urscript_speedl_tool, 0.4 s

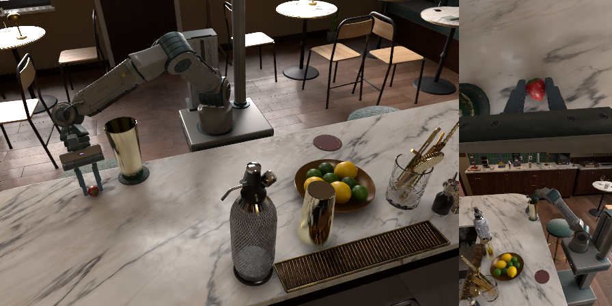R -419 686 763, 26 81 -52, -89 -1 -46, 30. Camera 706, -2 60 80, 100 4 0

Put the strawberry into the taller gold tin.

speedl(in_tool([0.017, 0.003, -0.027, 0.00, 0.00, 0.00]), a=5)
rq_move(190)
